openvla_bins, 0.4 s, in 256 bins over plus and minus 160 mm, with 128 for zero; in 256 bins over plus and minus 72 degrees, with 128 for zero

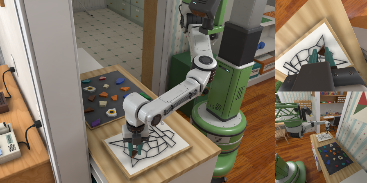R -11 234 1014, -3 83 56, -99 5 -12, 24. Base. Camera 818, 3 -84 -55

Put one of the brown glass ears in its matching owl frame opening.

129 139 123 128 127 127 49 128 128 128
